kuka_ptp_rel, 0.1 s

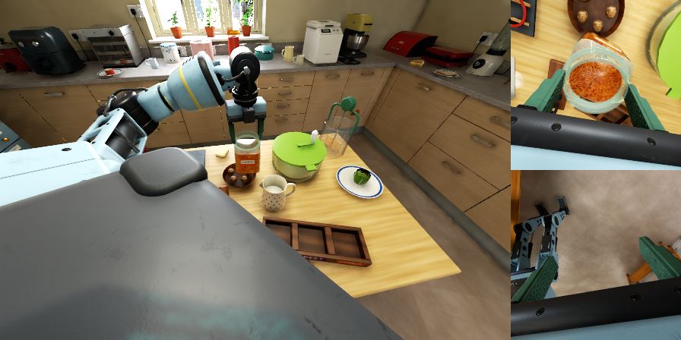R joints 17 103 9 116 -67 107 -151, 286 -460 352, -23 0 -97, 0 -100 0, 110. L joints 87 65 -59 105 -92 108 -84, 435 389 288, -1 0 -100, 85 -53 -1, 79. Torso joints 494. Base. Head 42 46. Camera 105 54 619, 52 46 -72, 67 -74 0

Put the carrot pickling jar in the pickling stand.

R: PTP_REL {A1 1.31, A2 -0.32, A3 -0.17, A4 0.15, A5 0.09, A6 0.68, A7 0.21}
L: PTP_REL {A1 4.24, A2 -2.30, A3 -4.12, A4 0.65, A5 1.47, A6 -0.96, A7 3.00}
L: GRIP(70.0)
SET_torso({t1 -2.1})
